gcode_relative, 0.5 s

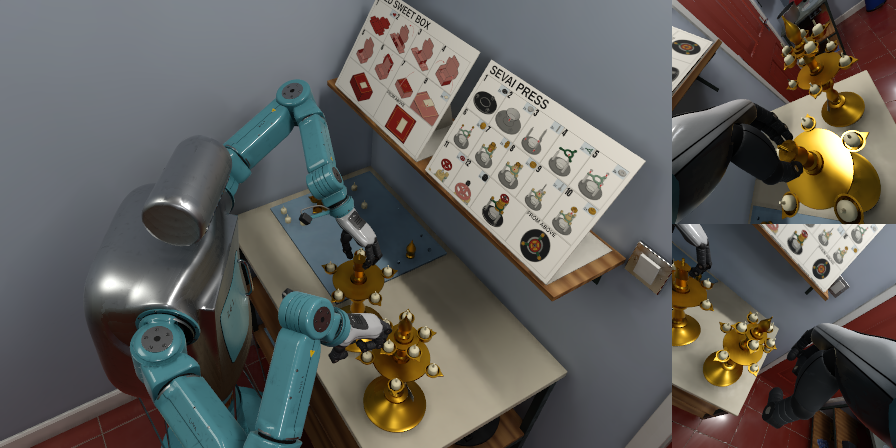R 428 -203 418, 0 0 -100, 90 44 0, 31, tips 16 15 107, 16 78 107, 6 43 74. L 421 136 301, 0 1 -100, -88 47 1, 32, tips 15 -23 124, 24 -70 125, 7 -70 125. Base. Camera 420 -787 1347, -4 70 -71, 100 5 -1

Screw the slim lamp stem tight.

T1 G91 G1 X0.0 Y0.0 Z0.0 A0.0 B0.0 C0.0 S30.3
T2 G91 G1 X1.2 Y0.3 Z0.6 A-0.5 B-0.4 C40.8 S32.3
